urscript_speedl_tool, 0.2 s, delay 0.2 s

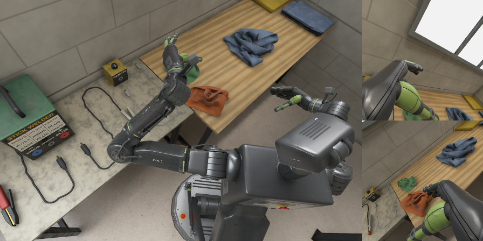R 503 688 498, -85 53 4, 14 15 98, 96, tips 15 -12 123, 21 106 124, 4 106 125, -13 107 122, -28 104 102. L 92 523 567, 58 32 75, 75 16 -64, 96, tips 15 12 123, 24 -105 124, 6 -106 125, -10 -40 66, -21 -39 60. Base. Camera 1022, 12 88 46, 99 -13 0

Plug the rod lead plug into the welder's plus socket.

speedl(in_tool([0.000, 0.000, 0.000, 0.00, 0.00, 0.00]), a=5) # right
rq_move(0) # right
set_thumb([0.000, 0.000, 0.000]) # right
set_index([0.000, 0.000, 0.000]) # right
set_middle([0.000, 0.000, 0.000]) # right
set_ring([0.000, 0.000, 0.000]) # right
set_little([0.000, 0.000, 0.000]) # right
speedl(in_tool([-0.171, -0.234, -0.123, 0.64, 0.28, -0.45]), a=5) # left
rq_move(0) # left
set_thumb([0.000, 0.000, 0.000]) # left
set_index([0.000, 0.000, 0.000]) # left
set_middle([0.000, 0.000, 0.000]) # left
set_ring([0.000, 0.000, 0.000]) # left
set_little([0.000, 0.000, 0.000]) # left
set_base([0.000, 0.000, 0.00])
